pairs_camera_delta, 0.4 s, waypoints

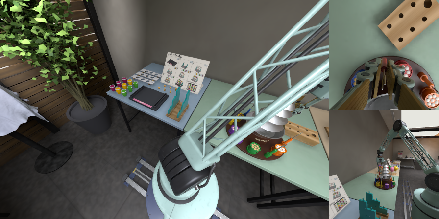R 777 18 692, 2 68 73, 6 73 -68, 11. Base. Camera 1443, 0 -68 -73

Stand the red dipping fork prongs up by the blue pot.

position x=-33 y=+9 z=+23 rotation rx=-0.1 ry=-4.5 rz=-3.4 grip=-11
